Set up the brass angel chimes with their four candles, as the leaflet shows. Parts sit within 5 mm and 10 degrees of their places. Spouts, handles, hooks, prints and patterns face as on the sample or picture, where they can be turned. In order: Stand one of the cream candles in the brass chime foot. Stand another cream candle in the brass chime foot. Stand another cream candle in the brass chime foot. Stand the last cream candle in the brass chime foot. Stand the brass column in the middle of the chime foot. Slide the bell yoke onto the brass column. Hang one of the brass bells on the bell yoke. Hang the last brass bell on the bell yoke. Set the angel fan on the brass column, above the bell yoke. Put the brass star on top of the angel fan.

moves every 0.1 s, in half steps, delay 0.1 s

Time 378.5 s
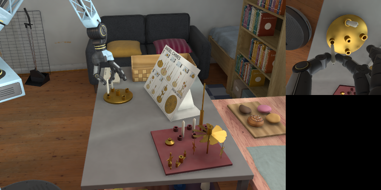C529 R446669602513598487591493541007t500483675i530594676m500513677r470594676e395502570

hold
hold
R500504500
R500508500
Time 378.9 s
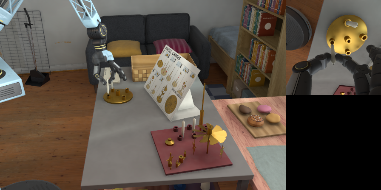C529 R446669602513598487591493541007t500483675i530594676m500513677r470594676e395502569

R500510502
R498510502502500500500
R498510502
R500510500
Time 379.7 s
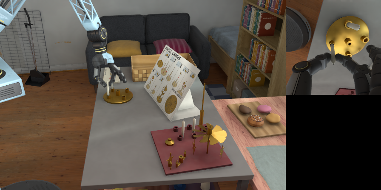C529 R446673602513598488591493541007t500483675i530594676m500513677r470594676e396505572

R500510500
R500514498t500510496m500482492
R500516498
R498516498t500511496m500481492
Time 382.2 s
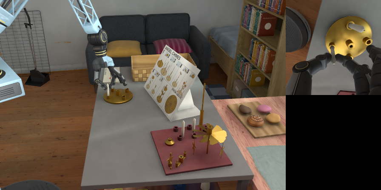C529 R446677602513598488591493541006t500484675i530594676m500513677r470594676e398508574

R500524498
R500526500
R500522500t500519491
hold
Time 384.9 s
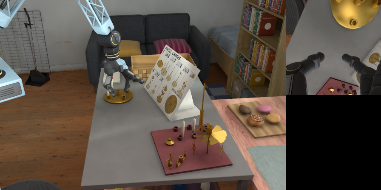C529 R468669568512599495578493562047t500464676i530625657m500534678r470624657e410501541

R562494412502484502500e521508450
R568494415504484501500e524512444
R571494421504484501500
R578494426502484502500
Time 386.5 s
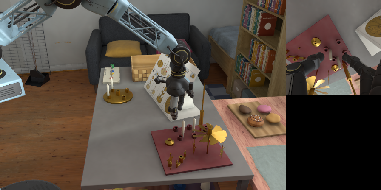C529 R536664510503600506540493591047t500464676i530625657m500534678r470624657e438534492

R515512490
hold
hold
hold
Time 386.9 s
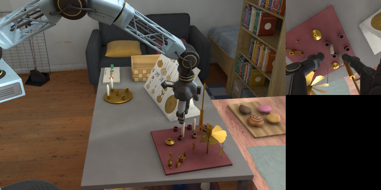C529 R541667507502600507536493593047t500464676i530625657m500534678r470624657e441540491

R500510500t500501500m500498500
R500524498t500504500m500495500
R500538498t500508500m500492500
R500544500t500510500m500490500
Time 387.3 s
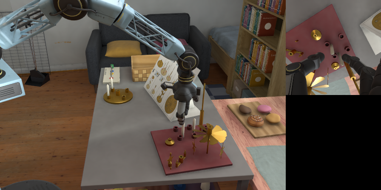C529 R541669507502600507536493593044t500465676i530625657m500532678r470624657e442541491

R500540502t500511500m500489500
R500530500t500511500m500488500
R500514500t500511500m500495500
Rt500504501m500495500
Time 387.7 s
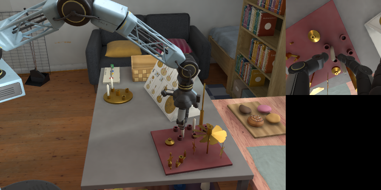C529 R541677507502600507536493593020t500477676i530625657m500520678r470624657e444546491

Rt500504500m500496500
Rt500502499m500495498
Rt500508497i500497503m500488495r500497502
Rt500512495i500493506m500481492r500493506
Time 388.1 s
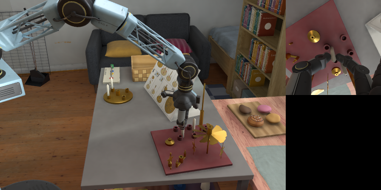C529 R541678507502600507536493593010t500482676i530625657m500515678r470624657e444546491

Rt500513495i500491507m500481492r500493506
Ri500492506r500492506
Ri500492506m500483492r500492506
Rt500511496i500492505m500483493r500492506
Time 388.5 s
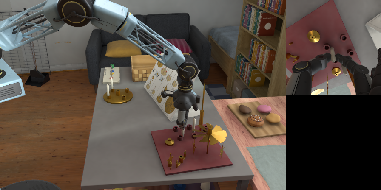C529 R541678507502600507536493593007t500483675i530615665m500513677r470616664e444546491

R500498500i500492505m500484493r500492505
R500486500t500510496i500492505
R500472500i500492505m500485494
R498462500i500492504r500495503
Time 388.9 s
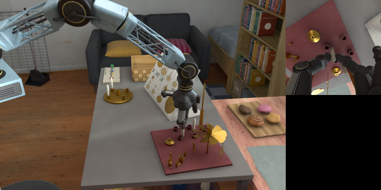C529 R542677507502600507536493593007t500483675i530606671m500513677r470606671e444545491

R496456501i500495502r500493503
R487444510i500497501r500494503
R473436520i500496502m500486494r500496502
R449446538t500509496r500495502
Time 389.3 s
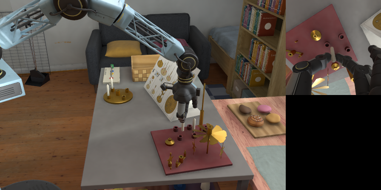C529 R540667507503600507536493593007t500483675i530598675m500513677r470599674e441539491

R429468553
R418490563
R415502565
R415508565
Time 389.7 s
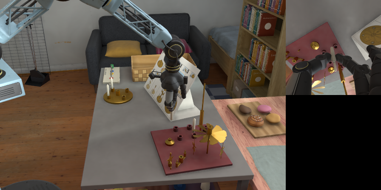C529 R527660517503600506536493593007t500483675i530595677m500513677r470594676e433524495

R414508563
R417508565e474464526
R417508567
R421510570
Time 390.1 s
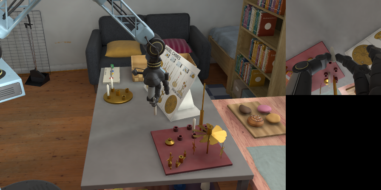C529 R508662531503600506537493593007t500483675i530595677m500513677r470594676e426514502

R426508576
R433508583
R440510586
R449510590
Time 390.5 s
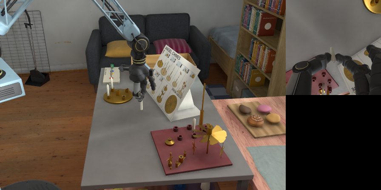C529 R492664548503600507537493593007t500483675i530595677m500513677r470594676e422508512

R453508594
R455508596
R455510596500498502500
R455510596
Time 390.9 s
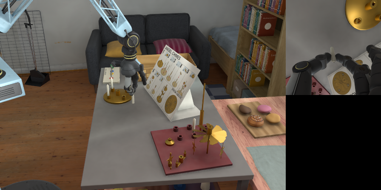C529 R482666567503600507537493593007t500483675i530595677m500513677r470594676e420507525

R455510596
R459508591
R464506582
R473504563
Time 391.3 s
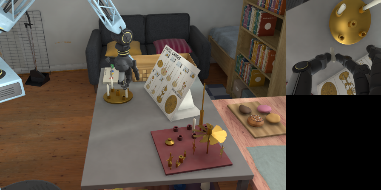C529 R473668588502600507536493593007t500483675i530595677m500513677r470594676e418508539

R482504541
R491502520500500500500
hold
hold
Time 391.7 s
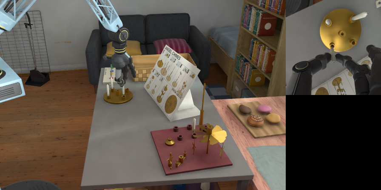C529 R468669598502600506536493593007t500483675i530595677m500513677r470594676e416509546

hold
R500502500
R500506500
R500508500
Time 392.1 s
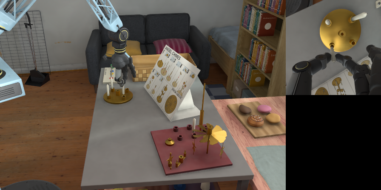C529 R468669598502600507536493593007t500483675i530595677m500513677r470594676e416509546

R500508500502500502500
R500510500
R502510500
R500510502
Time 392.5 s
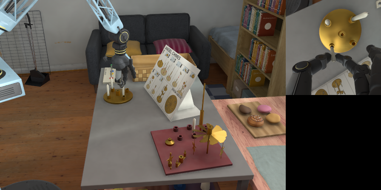C529 R468671598501600507536493593007t500483675i530595677m500513677r470594676e418510545

R500510500
R500510498
R500508500
R498506502
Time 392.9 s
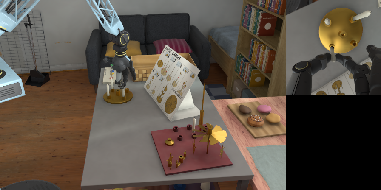C529 R469673598501600507536493593007t500483675i530595677m500513677r470594676e419511546

R500504500
Rt500510496m500484493
hold
hold
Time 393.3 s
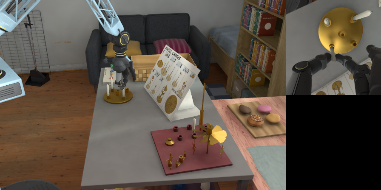C529 R469674598501600508536492593007t500484675i530595677m500513677r470594676e419512546

R498506500t500517493i500501499m500475488r500502499
R498510500t500520491m500471485r500501500
R498514500m500470485
R500518498
R500520498i500499500m500470484r500499500
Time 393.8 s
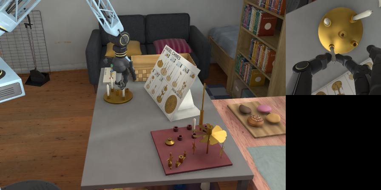C529 R469674598502600508536492593006t500485675i530595676m500513677r470596676e419512546

R498522498
R496524499
R496526499
R498528498
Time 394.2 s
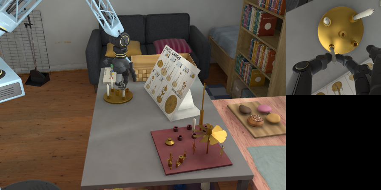C529 R469675598502600508536492593005t500486674i530594676m500514677r470594676e420513547

R498530498
R498530498
R498530498
R497528496
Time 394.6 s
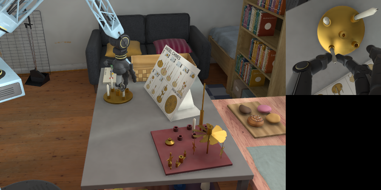C529 R469678598502600508536492593005t500486674i530594676m500514677r470594676e421514547

hold
hold
hold
R498510498t500509497m500483494
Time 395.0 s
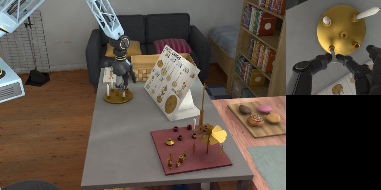C529 R469679598502600508536492593005t500486674i530594676m500514677r470594676e421515548

R498502498t500500501m500499500
R498502498t500499500m500501500
hold
Rt500499499
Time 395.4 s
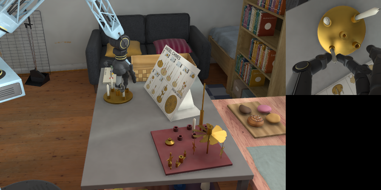C529 R468678598501600508536492593009t500484674i530594676m500517677r470594676e421515547

Ri500502499m500500499r500502499
Rt500494500i500506498m500504500r500506497
R502496498t500488501i500517491m500510500r500517491
R502482500t500485502i500520489m500513501r500520488
R503466495t500486502i500518488m500513501r500519487
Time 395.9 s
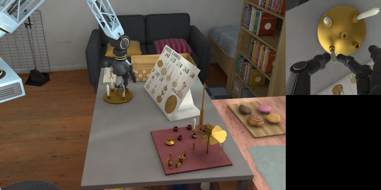C529 R469678598501600507536493593024t500476675i530606671m500523677r470606670e421514547

R516456471499500496500t500489501i500513490r500513491
R534454440497500494500i500508493m500505500r500508494
R547460420497500494500i500505495r500504496
R554468411497498494500i500503498m500501500
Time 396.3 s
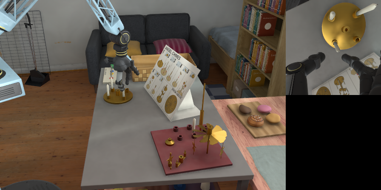C529 R472670592504600507536492593045t500465676i530621660m500533678r470623659e418509542

R555474407497498492500r500505496
R555476407497498490500r500505496
R555474407497498490500
R555474407497498492500
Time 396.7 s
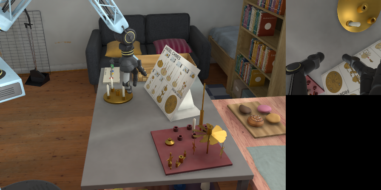C529 R484664572509599505534492594048t500463676i530625657m500534678r470622659e417505531

R557476407497498492500
R562476410497500490500i500501499
R567474417497500490500e505500455
R572474423497498490500e510506456
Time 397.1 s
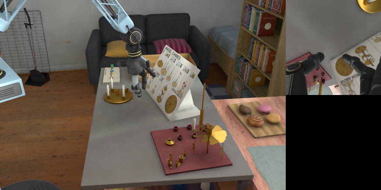C529 R496658552515599503532492594048t500463676i530624658m500534678r470624657e416503520

R580476428497498490500e513512462
R585476435497498492500
R588474441497498492500
R591474442497498490500
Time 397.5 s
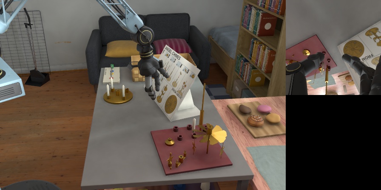C529 R513653536521598501530493595048t500463676i530623658m500534678r470624657e419506511

R591476442497498490500
R591476444497498490500
R591480442497500490500
R591488444496500488500
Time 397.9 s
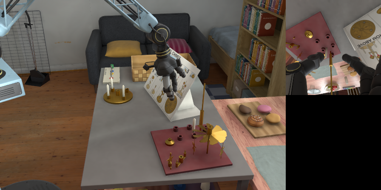C529 R533647524526596499528493596048t500463676i530623658m500534678r470624657e424512505

R584518449497498490500
R571550457499498492500
R545578473499500494500
R519588489499500494500
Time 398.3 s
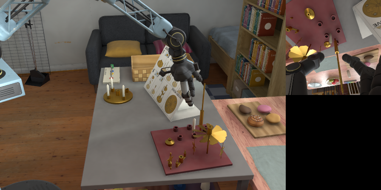C529 R552652512532595498527493596048t500463676i530623658m500534678r470624657e435527500

R502574500
R498552502
R498526500
hold
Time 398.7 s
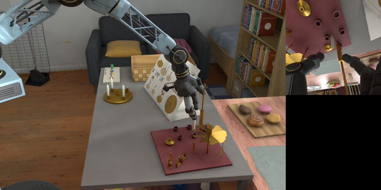C529 R554665511533594498527493596048t500463676i530623658m500534678r470624657e439532500

hold
hold
R500512502t500502500m500499500
R500524502t500505500m500495500
